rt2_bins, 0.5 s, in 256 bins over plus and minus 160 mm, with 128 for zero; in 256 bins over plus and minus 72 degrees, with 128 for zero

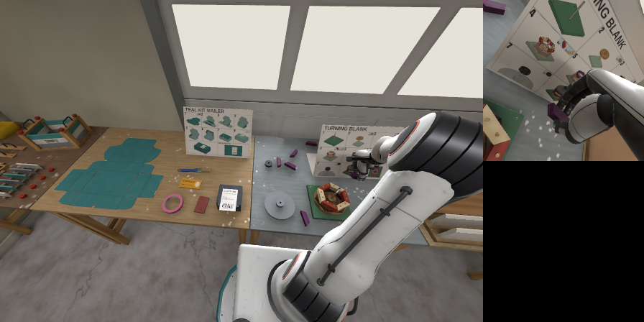R 563 -394 116, -17 -25 -95, 97 -21 -12, 17, tips 22 48 176, 33 87 178, 9 86 178, -14 60 80, -31 60 72. Base. Camera 19 162 799, 65 6 -76, 9 -100 0

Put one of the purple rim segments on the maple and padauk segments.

0 104 157 134 130 138 90 250 128 128 128 128 128 128 128 128 128 128 128 128 128 128 128 128 128 128
